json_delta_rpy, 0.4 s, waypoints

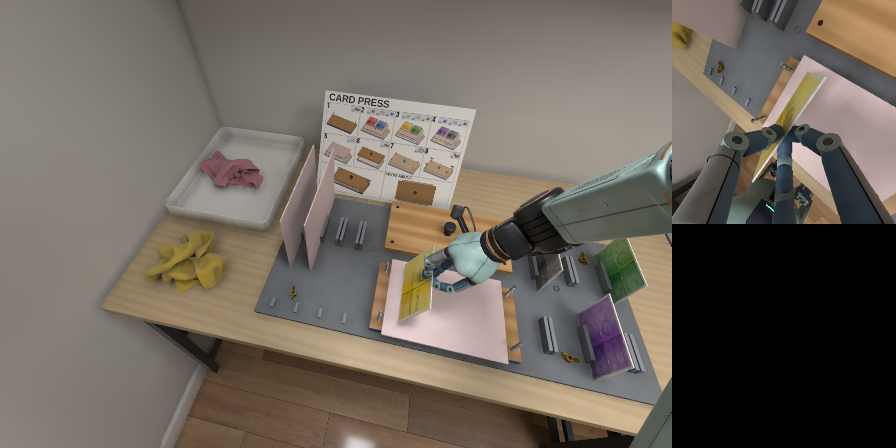R 395 106 160, 0 47 -88, 0 -88 -47, 0, tips 0 -9 147, 6 4 146, -6 4 146. Base. Camera 44 227 738, 60 14 -79, 23 -97 0

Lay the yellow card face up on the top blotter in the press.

{"arm": {"position": {"x": -0.3, "y": 11.8, "z": -10.6}, "rotation": {"roll": 0.1, "pitch": 0.0, "yaw": 0.0}, "thumb": {"thumb_x": 0.0, "thumb_y": 9.3, "thumb_z": -4.7}, "index": {"index_x": -9.7, "index_y": -6.3, "index_z": -6.5}, "middle": {"middle_x": 9.9, "middle_y": -6.3, "middle_z": -6.6}}}
